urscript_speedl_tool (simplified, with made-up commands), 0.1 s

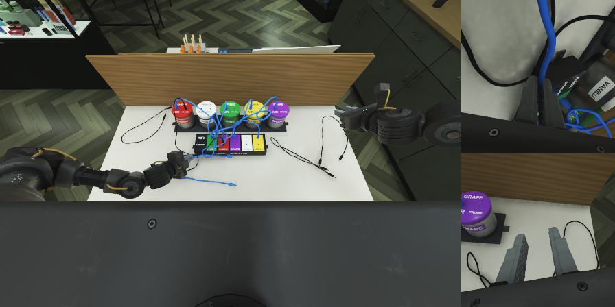R 419 438 403, 0 60 80, 95 -25 19, 28. L -194 663 318, 32 67 67, -9 -68 72, 4. Base. Head 0 63. Camera 706, 0 89 46, 100 0 0

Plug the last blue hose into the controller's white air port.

right: speedl(in_tool([0.000, 0.000, 0.000, 0.00, 0.00, 0.00]), a=5)
right: rq_move(191)
left: speedl(in_tool([0.146, 0.001, -0.085, 0.00, 0.00, 0.00]), a=5)
left: rq_move(254)
set_base([0.000, 0.000, 0.00])
set_head([0.00, 0.00])
